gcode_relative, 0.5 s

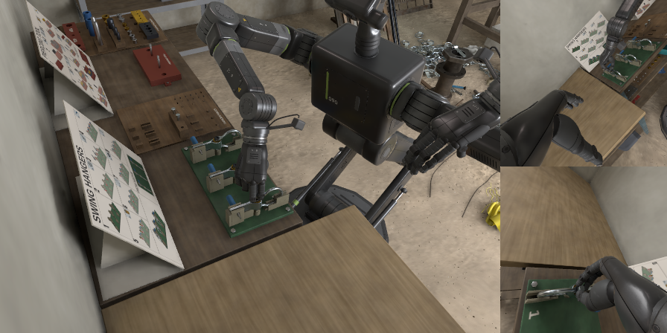R 519 61 79, 0 -1 -100, 74 67 -1, 4, tips 14 38 124, 24 56 125, 6 56 125, -10 43 56, -22 42 51. L 326 367 311, 0 0 -100, -87 49 0, 96, tips 15 12 123, 21 -106 124, 4 -106 125, -13 -107 122, -28 -104 102. Base. Camera 999 546 861, -48 -52 -71, -75 67 2

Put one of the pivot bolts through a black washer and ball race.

T1 G91 G1 X0.4 Y2.0 Z-0.1 A0.0 B-0.3 C-51.0 S0.0
